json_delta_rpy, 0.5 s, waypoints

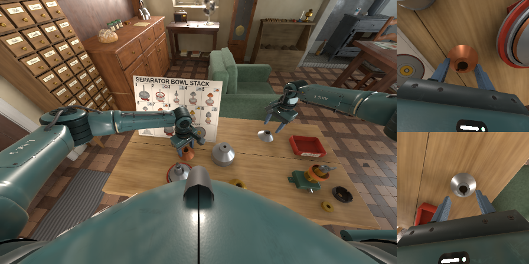R 555 -369 82, 0 0 -100, 85 53 0, 59. L 445 60 36, 0 0 -100, -68 73 0, 59. Base. Head 0 50. Camera 106 0 572, 64 0 -77, 0 -100 0

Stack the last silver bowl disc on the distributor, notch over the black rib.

{"right": {"position": {"x": 0.0, "y": 0.0, "z": -0.1}}, "left": {"position": {"x": 0.0, "y": 0.0, "z": 0.2}, "grip": 0.25}, "base": {"forward": -0.2, "left": -0.2, "turn_left": 0.0}}
